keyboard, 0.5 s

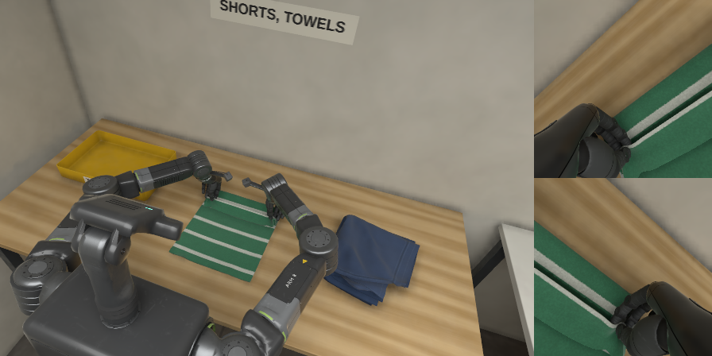R 88 984 824, -8 97 -24, 31 25 92, 0, tips 15 49 121, 26 57 125, 4 59 126, -13 52 122, -27 53 109. L -137 984 903, -8 97 -24, -32 -25 -91, 0, tips 14 -47 121, 20 -60 126, 4 -57 125, -12 -51 122, -28 -54 109. Base. Camera 1010, 5 69 72, 100 -8 0

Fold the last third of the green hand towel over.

R> a2 r12 s2 k4 j2 L> a1 r12 s2 k4 j2
